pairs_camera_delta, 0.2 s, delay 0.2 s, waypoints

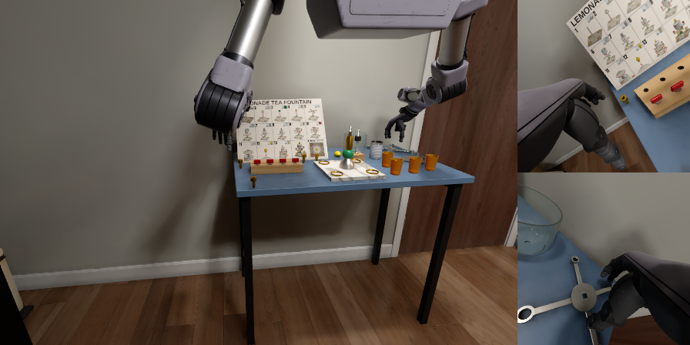R 683 -176 1338, 1 94 34, -25 -32 91, 74, tips 15 2 125, 25 91 125, 5 91 125, -11 40 66, -27 37 59. L -113 -104 1008, 1 94 33, 13 33 -94, 96, tips 15 12 123, 26 -105 124, 5 -106 125, -16 -106 122, -40 -102 103. Base. Camera 361, -1 -94 -33

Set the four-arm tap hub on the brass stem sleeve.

R: position x=+1 y=+0 z=-1 rotation rx=+0.0 ry=+0.1 rz=+0.1 grip=-1 thumb thumb_x=+0 thumb_y=+0 thumb_z=+0 index index_x=+0 index_y=+0 index_z=+0 middle middle_x=+0 middle_y=+0 middle_z=+0 ring ring_x=+0 ring_y=+0 ring_z=+0 little little_x=+0 little_y=+1 little_z=+0 | L: position x=+0 y=+0 z=+0 | base forward=+0 left=+0 turn_left=+0.0
